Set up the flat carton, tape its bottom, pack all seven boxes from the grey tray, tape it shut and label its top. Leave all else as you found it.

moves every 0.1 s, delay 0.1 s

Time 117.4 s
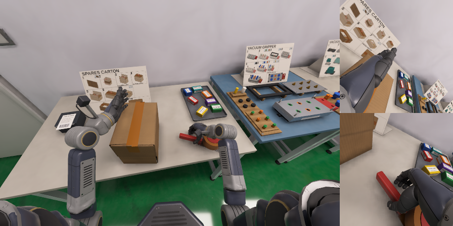C547 R533652344473596494477500597051t515514625i521580626m504579625r488579622l472582609e556633251 L464584349586510551551482416030t556396574i527357597m504347602r482355598l460377585e431632247 E497547

R500463499
R501450498
R501447496e515492530
R501449494499500501500
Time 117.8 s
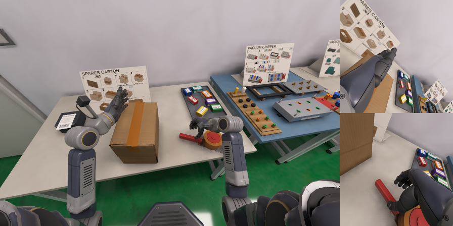C547 R533636344473596494477499597051t515514625i521580626m504579625r488579622l472582609e558632258 L464584349586510551551482416030t556396574i527357597m504347602r482355598l460377585e431632247 E497547

R501452494499501502500
R500462497500504507500
R498475501500507512500
R497483502499508515500
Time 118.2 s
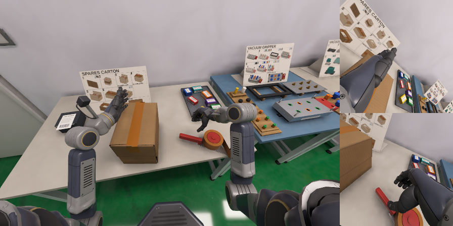C547 R533618343466594495482498598051t515514625i521580626m504579625r488579622l472582609e563629269 L464584349586510551552482416030t556396574i527357597m504347602r482355598l460377585e432632246 E497547

R498484503499509516500
R498485503500509516500
R497485503500509516500
R497485503500509516500
